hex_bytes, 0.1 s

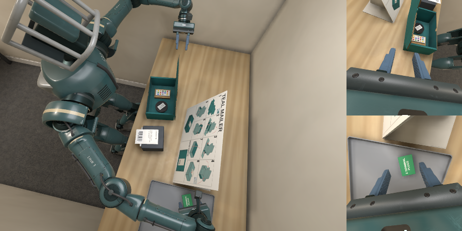R 104 787 -71, -6 96 29, 99 2 17, 66. L 76 661 700, -6 66 -75, -100 -1 7, 40. Base. Camera 1655, 4 92 40, 100 -4 0

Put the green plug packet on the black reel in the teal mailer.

800800800800800800657800800800800800800A24800800800
